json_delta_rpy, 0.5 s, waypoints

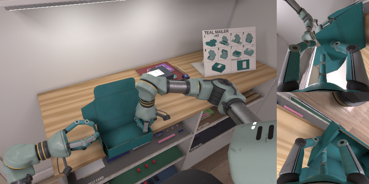R 505 -131 31, 1 0 -100, -1 100 0, 1, tips 0 -11 143, 5 6 142, -6 6 142. L 505 95 130, -2 -100 -2, 0 2 -100, 45, tips 0 31 147, 26 -15 147, -26 -15 147. Base. Camera 67 169 650, 68 -40 -62, -49 -87 3

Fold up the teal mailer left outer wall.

{"right": {"position": {"x": -1.0, "y": -0.7, "z": -7.8}, "rotation": {"roll": -0.2, "pitch": 0.3, "yaw": 0.0}, "grip": 0.12, "thumb": {"thumb_x": 0.0, "thumb_y": 20.7, "thumb_z": -13.3}, "index": {"index_x": -21.8, "index_y": -15.9, "index_z": -20.4}, "middle": {"middle_x": 22.4, "middle_y": -15.8, "middle_z": -19.5}}, "left": {"position": {"x": 6.5, "y": -18.0, "z": -36.2}, "rotation": {"roll": -0.6, "pitch": 0.1, "yaw": 0.0}, "grip": 0.32, "thumb": {"thumb_x": 0.0, "thumb_y": -0.3, "thumb_z": 0.0}, "index": {"index_x": -0.4, "index_y": 0.1, "index_z": -0.2}, "middle": {"middle_x": 0.0, "middle_y": -0.2, "middle_z": -0.2}}, "base": {"forward": -0.7, "left": -0.3, "turn_left": 0.0}}
